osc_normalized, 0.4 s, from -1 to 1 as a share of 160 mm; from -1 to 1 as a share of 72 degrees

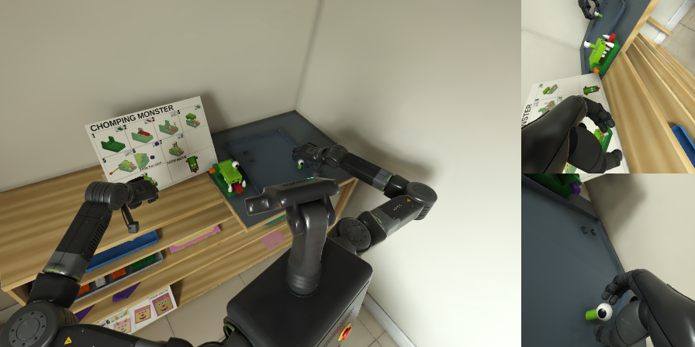R 459 -571 843, 29 -34 -89, 95 20 24, 38, tips 15 20 124, 24 73 125, 6 73 125, -10 40 66, -21 39 60. L 618 82 903, 47 0 -88, 0 100 0, 34, tips 15 -22 124, 23 -71 125, 6 -72 125, -10 -40 66, -22 -39 59. Base. Camera -25 289 1663, 46 -56 -69, -69 -71 12

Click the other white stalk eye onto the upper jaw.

[0.000, 0.000, 0.000, 0.000, 0.000, 0.000, 0.54, 0.000, 0.036, 0.000, 0.000, -0.034, 0.000, 0.000, -0.042, 0.000, 0.000, 0.000, 0.000, 0.000, 0.000, 0.000, 0.000, 0.000, 0.000, 0.000, 0.000, 0.000, 0.28, 0.000, 0.000, 0.000, 0.000, 0.000, 0.000, 0.000, 0.000, 0.000, 0.000, 0.000, 0.000, 0.000, 0.000, 0.000, 0.000, 0.000, 0.000]
